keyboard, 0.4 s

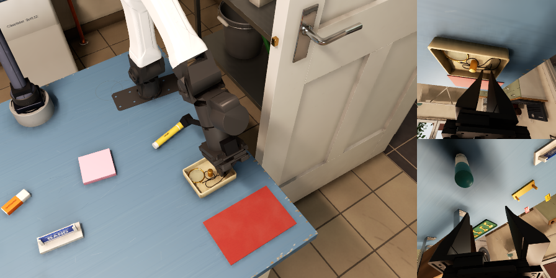R -545 666 271, 23 92 -32, 97 -21 11, 75. L 19 763 476, 27 87 -41, 86 -2 52, 15. Camera 785, -2 80 60, 100 2 0

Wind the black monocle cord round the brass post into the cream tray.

L> a2 r1 w2 i1
